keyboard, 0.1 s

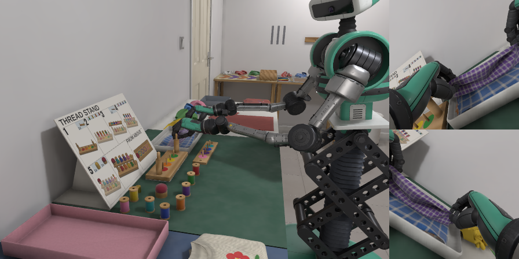R -23 429 1474, -64 77 1, -77 -63 7, 0, tips 16 42 122, 21 56 125, 4 55 124, -12 52 122, -28 54 109. L -68 432 1281, -59 76 26, 72 65 -25, 0, tips 16 -43 122, 21 -56 125, 4 -56 124, -12 -52 122, -28 -55 109. Base. Camera 496, 0 30 95, 100 -1 0

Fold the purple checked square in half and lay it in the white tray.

R> d2 f2 L> d2 f2
